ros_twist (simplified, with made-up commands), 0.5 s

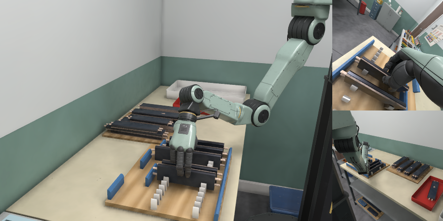R 507 493 905, 1 3 -100, 10 99 3, 10, tips 19 41 148, 30 71 150, 8 71 149, -13 52 68. Base. Camera 416 1432 1443, 16 -93 -33, -98 -18 2

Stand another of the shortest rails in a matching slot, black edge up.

twist: {linear: {x: 0.000, y: 0.000, z: -0.016}, angular: {x: 0.00, y: 0.00, z: 0.00}}
gripper: {position: 0.000}
thumb: {thumb_x: 0.000, thumb_y: 0.000, thumb_z: 0.000}
index: {index_x: 0.000, index_y: 0.000, index_z: 0.000}
middle: {middle_x: 0.000, middle_y: 0.000, middle_z: 0.000}
ring: {ring_x: 0.000, ring_y: 0.000, ring_z: 0.000}
cmd_vel: {linear: {x: 0.000, y: 0.000}, angular: {z: 0.000}}
